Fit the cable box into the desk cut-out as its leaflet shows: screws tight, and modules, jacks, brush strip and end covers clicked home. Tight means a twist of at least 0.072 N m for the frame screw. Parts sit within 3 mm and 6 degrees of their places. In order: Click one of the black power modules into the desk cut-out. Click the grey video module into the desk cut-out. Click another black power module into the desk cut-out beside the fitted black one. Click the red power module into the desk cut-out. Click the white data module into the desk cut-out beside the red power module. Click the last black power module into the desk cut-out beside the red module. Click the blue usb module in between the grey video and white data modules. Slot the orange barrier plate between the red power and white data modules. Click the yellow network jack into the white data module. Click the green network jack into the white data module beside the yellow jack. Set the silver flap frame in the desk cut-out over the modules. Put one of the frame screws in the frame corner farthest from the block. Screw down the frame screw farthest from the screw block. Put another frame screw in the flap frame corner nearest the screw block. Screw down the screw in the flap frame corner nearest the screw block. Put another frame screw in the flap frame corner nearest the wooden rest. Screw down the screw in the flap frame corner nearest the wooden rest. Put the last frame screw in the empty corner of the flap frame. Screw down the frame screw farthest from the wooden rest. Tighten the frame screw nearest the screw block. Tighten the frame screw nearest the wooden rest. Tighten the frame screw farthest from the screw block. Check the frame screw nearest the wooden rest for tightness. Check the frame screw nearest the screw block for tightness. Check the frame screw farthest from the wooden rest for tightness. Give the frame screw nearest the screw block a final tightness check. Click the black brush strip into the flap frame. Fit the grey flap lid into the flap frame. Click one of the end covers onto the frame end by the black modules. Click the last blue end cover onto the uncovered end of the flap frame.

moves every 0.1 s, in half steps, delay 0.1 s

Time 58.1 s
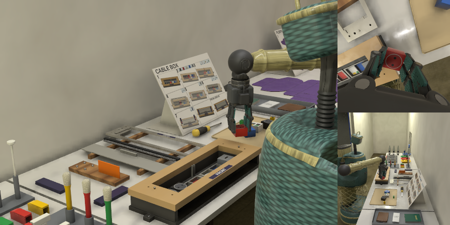C518 R556648658500600501599500515044e677597678

R436490410498538501500
R436490410498538501500
R436490410498538501500
R436490413500538500500
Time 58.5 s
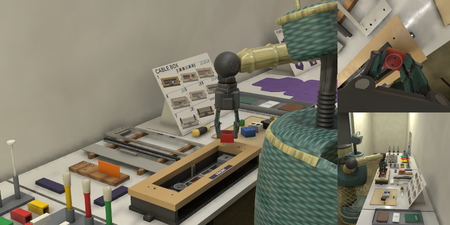C518 R541645636500600500599500483044e653581678

R435490411501538502500
R436490410499536503500e407446476
R438492414498534501500e407452473
R442496419498534501500e411452468
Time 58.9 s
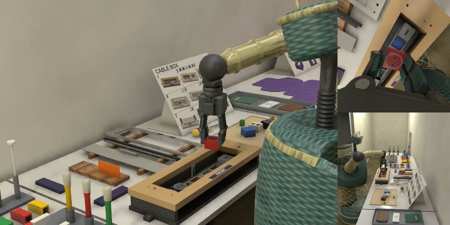C518 R527643616500600501590500457044e632567672

R450510432498530501500
R461526446498522501500
R473544465498516501500
R482558476501510502500
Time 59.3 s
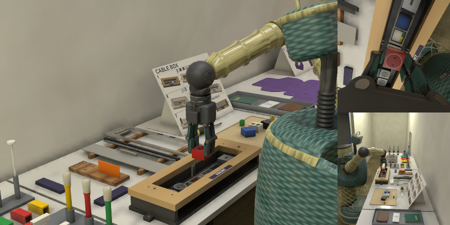C518 R519649604501600500581499441044e616562667

R490562488501504502500
R498556497498502501500
R500542500
R500526500
